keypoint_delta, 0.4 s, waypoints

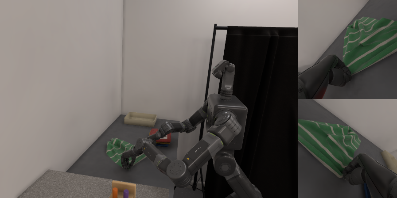R 51 744 1367, -3 100 1, -90 -3 43, 0, tips 14 38 125, 22 49 125, 4 48 125, -13 47 122, -28 49 110. L -83 744 1148, -3 100 2, 84 4 -54, 0, tips 14 -38 124, 17 -51 125, 4 -48 126, -13 -47 122, -28 -49 109. Base. Camera 760, 1 26 97, 100 -6 0

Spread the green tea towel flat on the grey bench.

R500500501500500500500500500t505538479i496478489m501490494r500500500l500500500 L499501499501499499500499498t506464481i502520490m501511494r500500500l500500500 B500500500
